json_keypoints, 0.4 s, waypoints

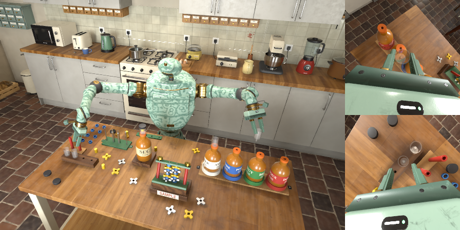R 527 -609 144, 23 -32 -92, -80 -60 1, 48. L 658 481 337, 60 22 -77, 34 -94 0, 36. Base. Camera 1686 -39 1106, -84 3 -54, 2 100 2
{"right": {"points": [499.2, -570.9, 254.8, 553.9, -588.7, 144.1, 499.2, -629.8, 144.8]}, "left": {"points": [586.4, 454.8, 429.3, 667.7, 454.3, 336.7, 648.6, 507.0, 336.7]}, "base": [0.0, 0.0, 0.000]}

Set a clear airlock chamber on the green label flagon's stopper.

{"right": {"points": [497.8, -571.3, 247.3, 552.9, -588.3, 136.6, 498.9, -630.2, 137.3]}, "left": {"points": [588.9, 449.6, 395.9, 668.3, 456.5, 303.2, 651.1, 499.5, 303.3]}}
